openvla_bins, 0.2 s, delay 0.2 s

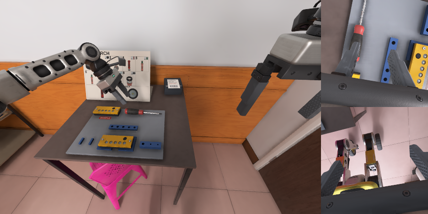R 221 5 220, 0 76 65, 100 4 -5, 110. L -159 -42 520, 45 69 57, -5 66 -75, 48. Base. Camera 461, 0 -75 -66

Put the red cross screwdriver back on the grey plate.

128 128 128 128 128 128 255 125 137 117 128 118 138 110 128 128 128
